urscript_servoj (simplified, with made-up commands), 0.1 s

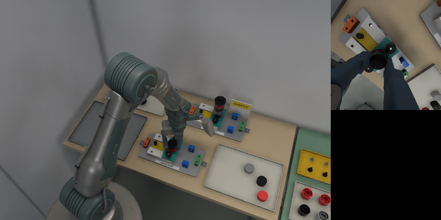R joints 6 31 123 0 26 133, 470 -47 85, -1 0 -100, 66 -76 -1, 38. Torso joints 249. Base. Camera -148 -421 1261, 50 35 -79, 55 -84 -2
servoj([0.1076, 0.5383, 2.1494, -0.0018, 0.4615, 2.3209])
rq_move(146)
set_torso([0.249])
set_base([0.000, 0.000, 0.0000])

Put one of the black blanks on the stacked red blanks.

servoj([0.1075, 0.5452, 2.1521, 0.0069, 0.4509, 2.3136])
rq_move(174)
set_base([0.000, 0.000, 0.0002])
